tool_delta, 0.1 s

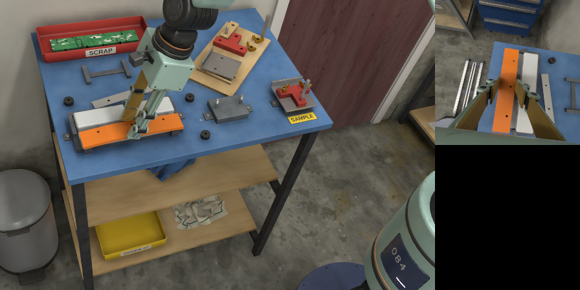R -69 911 804, -31 94 -11, -38 -2 92, 48. Camera 1869, 12 76 63, 99 -15 0

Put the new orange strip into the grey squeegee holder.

R498500505500500500494
